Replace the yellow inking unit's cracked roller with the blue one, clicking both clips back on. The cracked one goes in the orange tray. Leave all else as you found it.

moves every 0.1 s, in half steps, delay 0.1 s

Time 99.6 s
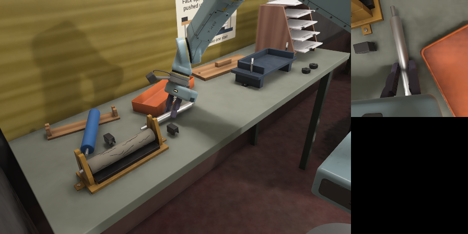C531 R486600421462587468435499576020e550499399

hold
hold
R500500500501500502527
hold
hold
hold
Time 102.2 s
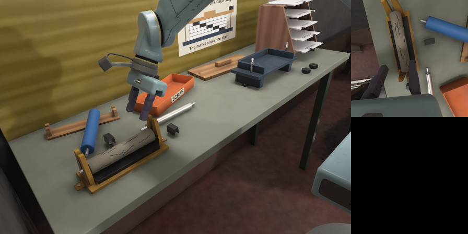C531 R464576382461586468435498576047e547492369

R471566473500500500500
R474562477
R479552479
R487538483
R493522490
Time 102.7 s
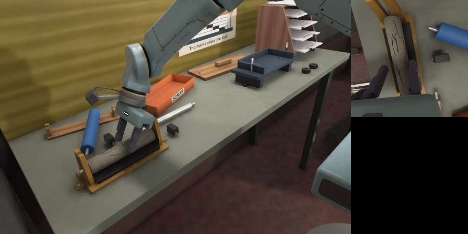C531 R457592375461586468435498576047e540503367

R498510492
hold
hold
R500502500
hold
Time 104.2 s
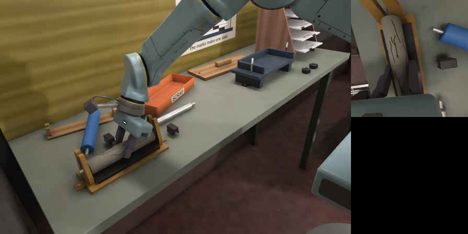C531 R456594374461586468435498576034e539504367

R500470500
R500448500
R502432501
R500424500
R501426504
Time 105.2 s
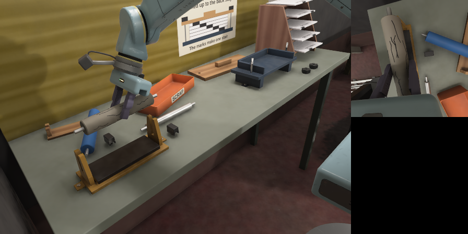C531 R459571384462586467432497573034e547493373

R530518604501490504500
R530520604501488502500
R530520604502488501500
R529520602502490501500
R529518602501490502500
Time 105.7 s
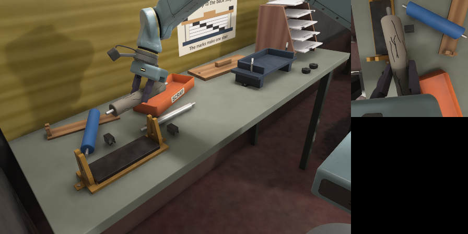C531 R467577412463586465424494565034e548499392

R530520604501490502500e503536564
R530520604503490503500
R528520604503490503500
R529518602501490504500
R527518596501490502500
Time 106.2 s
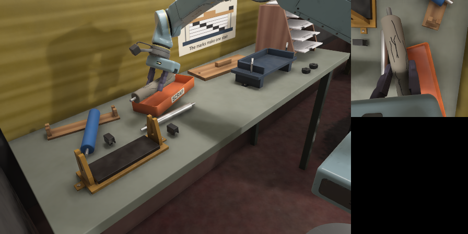C531 R475583441465586463418491557034e550511411

R522514579501492502500
R515510556501494502500
R509502531
R504500511
hold
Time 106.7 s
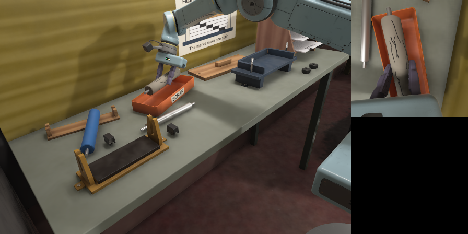C531 R479586457466586461415490552034e552520421

hold
hold
R500504500
R501516502501500498500
R501532502
R502544501
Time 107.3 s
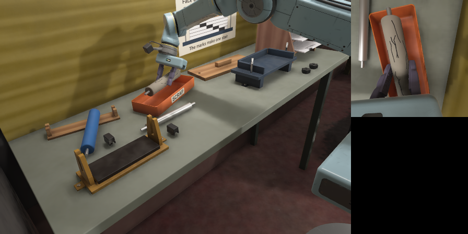C531 R479589457467586462415490552034e551522421

R502544501500498500500
R500534500
R500520500
R502510499
hold
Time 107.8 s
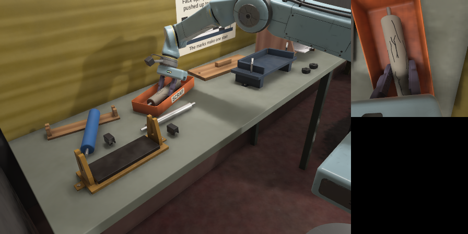C531 R479598457467586462415490551034e550527422

hold
R500504500502500499514
hold
hold
hold
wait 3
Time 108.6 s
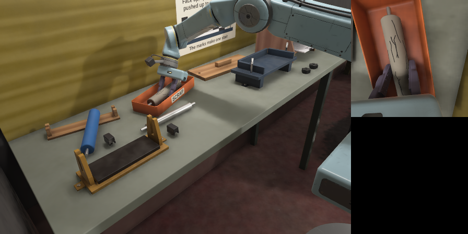C531 R479598457467586462415490551041e550527422

hold
hold
R496498501
R493492504
R495484504
R498472501
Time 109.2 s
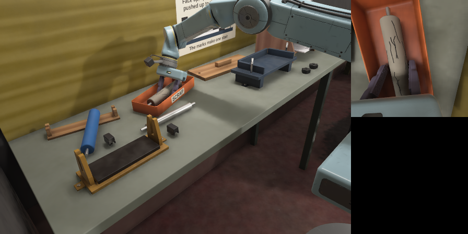C531 R478597458467587462415490551048e550527422

R496454493502498501500
R488444483506496500500
R472454463513492502500
R455472443522486504500
R447484428527484506500
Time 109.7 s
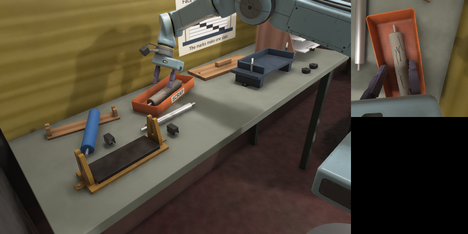C531 R474586452467589467413485546048e548518414

R443490421530482508500
R440492420531480507500
R438492421531480505500
R440492420531482505500
R438492421531482507500
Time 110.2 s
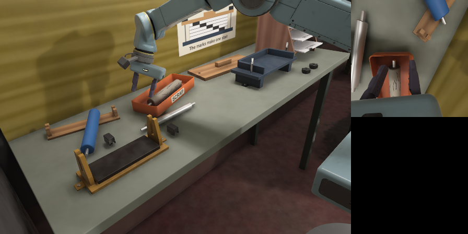C531 R458583431466593487408469523048e541512393

R438490419531482507500
R438492419531480507500
R438492421531480507500
R439492424530482508500
R443504436525486505500
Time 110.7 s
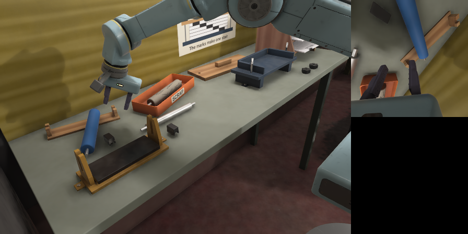C531 R442581411461592506408461498048e536514377

R450516453518488505500
R466522479511494503500
R481520493
hold
R499504502
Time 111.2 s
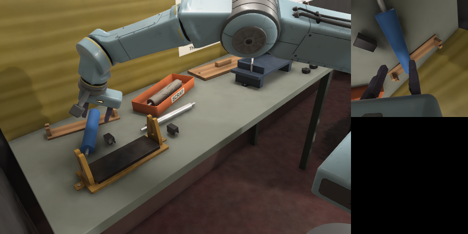C531 R431584400457589516410459484048e531525369

hold
hold
R496508501500498500494
R492516502
R487530506
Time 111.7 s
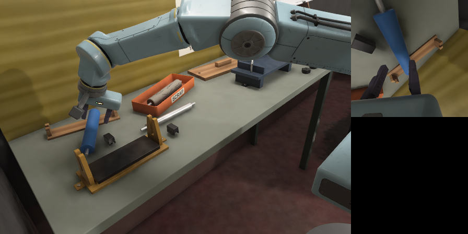C531 R431585400456589516410459484046e530526370

R483536507
R481540508
R483534507
R491520505
R496510501
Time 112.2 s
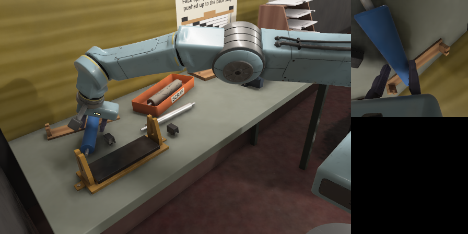C531 R427594402457589516410459484042e528541375

R498502501
hold
hold
hold
R500500500498500501460
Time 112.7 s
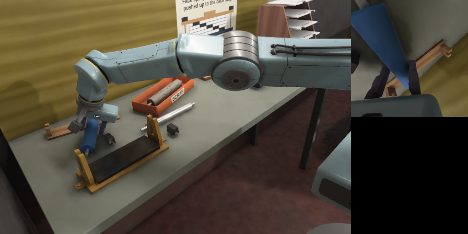C531 R426596402456589516410459484042e528544376

R500500500498500501460
R500500500500500500460
hold
hold
hold
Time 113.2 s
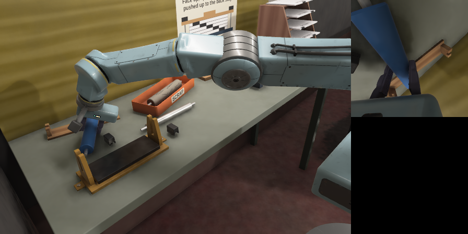C531 R426596402456589515410459484034e528544376

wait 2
R500498500
R500490500
R500480500
R505464496499506498500
R512456490499512496500
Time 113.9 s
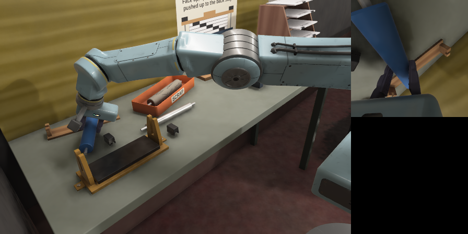C531 R426594402456589515410459484034e528543376

R523456480496520493500
R532466476495528489500
R535470471494532487500
R537474470493532485500
R539474469493534485500
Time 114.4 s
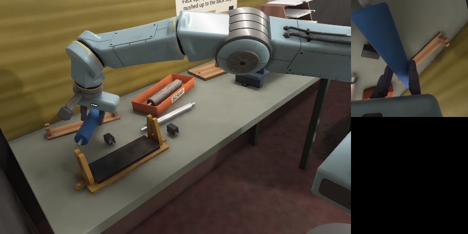C531 R432584397467592520406465505034e529532368

R539478469493534485500
R536476468494534487500
R536476468494534487500
R538476467493534485500
R536476468493534485500
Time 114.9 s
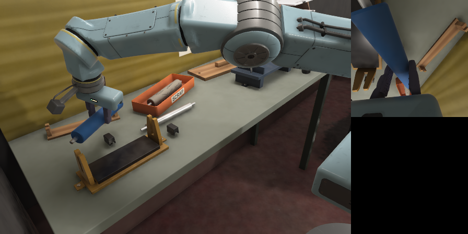C531 R442578388485597521409478536034e530526361

R538476467493534485500
R538476466494534487500
R536476468494532487500
R536480468494532487500
R530494474495528489500
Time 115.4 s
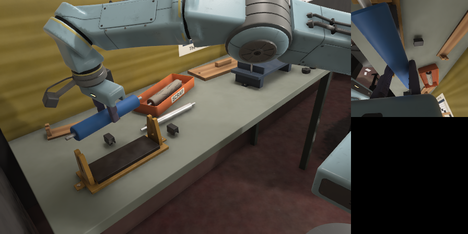C531 R452572380503598517423491564034e531523356

R521510481495520491500
R512520490496510495500
R505520496
hold
R500502500
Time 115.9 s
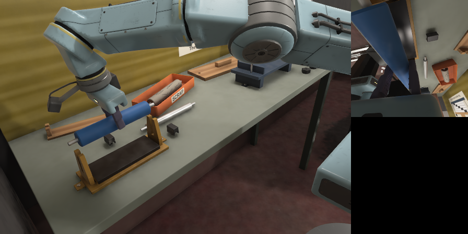C531 R457575375512598513434498575034e532522353

hold
hold
R500502500
R502508499499500498500
R502522501
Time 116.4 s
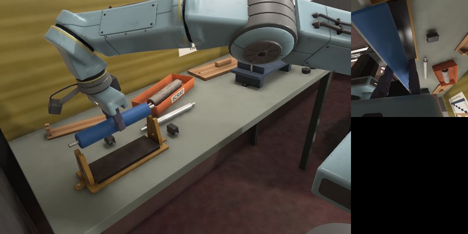C531 R457576375512598513434499575034e531523353

R502534501e496514489
R502542499
R502544499
R500544500
R500544500
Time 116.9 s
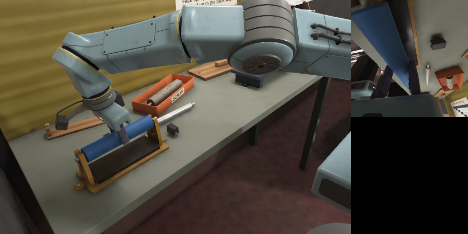C531 R458586375513598512434499575034e531526351

R500534500
R500526500
R500516500
R500508500
hold
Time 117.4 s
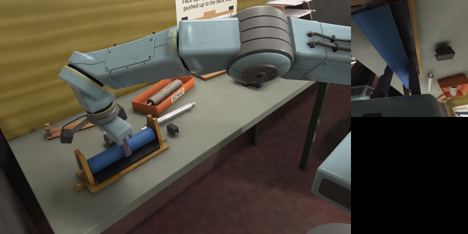C531 R458594375512599512434499575034e530530351

R501504502
hold
hold
R501504502503502497512
hold
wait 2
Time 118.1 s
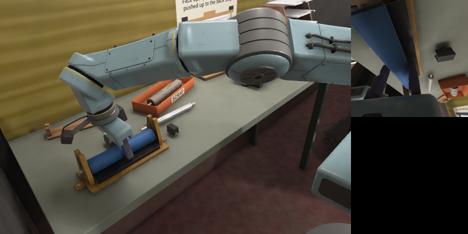C531 R457595375513599512435499576046e529531351

R500498500
R497496503
R495490506
R497480503
R500458500
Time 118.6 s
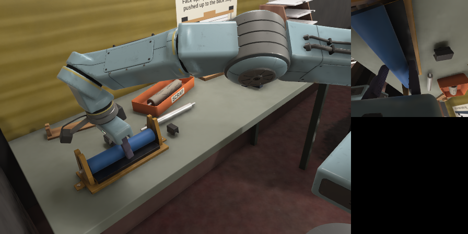C531 R457593376513598512435499576046e529531352

R500434500
R504426507499500502500
R509432516495500506500
R519450528492500509500
R528478544487498512500
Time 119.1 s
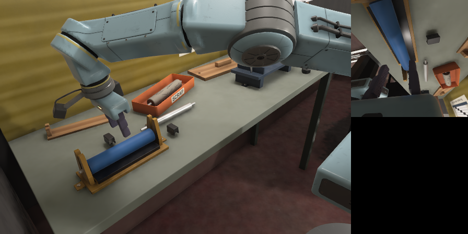C531 R458576378510599510435499576046e533518353

R537498553484500517500
R543508566483500520500
R550512575480500525500
R555514584477500526500e536438556
R557512585477500526500
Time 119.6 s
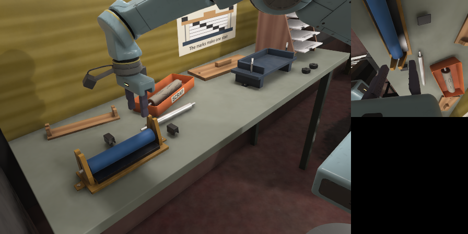C531 R470577396491599494434499575046e542499362

R555514584477500526500
R557512585477500528500
R552516580478500525500
R547522571480500523500
R535540554484500517500
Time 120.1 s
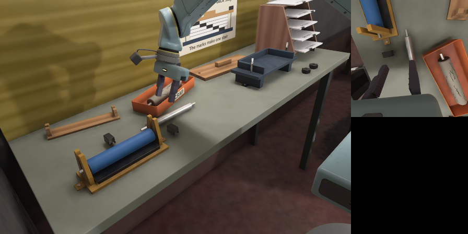C531 R483580417469592475435499576046e550491381

R520554532490500509500
R508554512
R503538503
R499520498
hold
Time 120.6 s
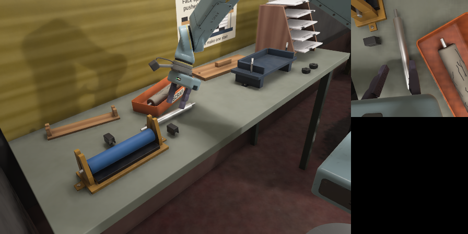C531 R489592425462587468435499576046e551496394

R500500500501500502500
hold
R500500500500500500500
R500500500500500500487
R498504499
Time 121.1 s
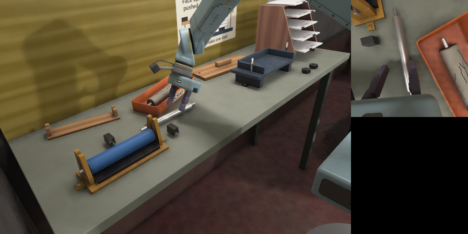C531 R489593425461586468435499576046e550496395

R495510497
R491520492
R488526489
R488526487
R490522488
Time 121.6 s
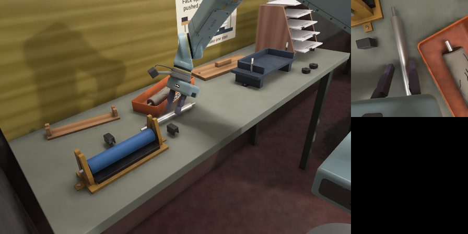C531 R487598423461586468435499576033e548500394

R496514493499500498500
R501506496
hold
hold
hold
